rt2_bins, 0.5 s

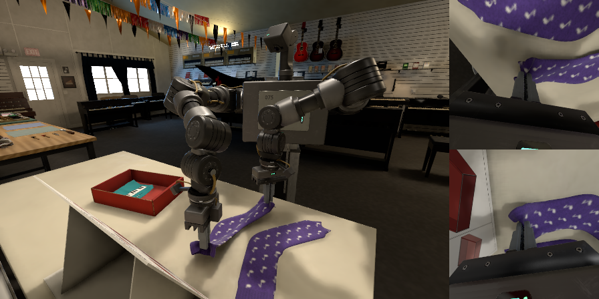R 648 -193 861, 3 0 -100, -100 7 -3, 4. L 402 -41 862, 0 0 -100, 51 -86 0, 4. Base. Camera 1067 -31 1254, -92 -23 -30, -23 97 -2

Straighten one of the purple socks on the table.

0 138 155 161 131 114 128 244 139 154 162 128 128 128 243 128 128 128
